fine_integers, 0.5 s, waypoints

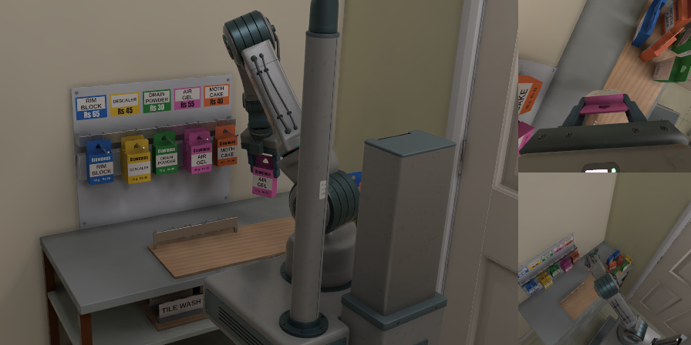R 555 -209 173, 12 -23 -97, -89 -45 0, 63. Base. Camera -882 835 818, 76 -54 -34, -57 -82 3
55474,-20860,17348,25456,-15641,3381,6266,0,0,0

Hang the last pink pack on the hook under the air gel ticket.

58835,-9290,23124,30453,-4465,3926,6047,0,0,-2
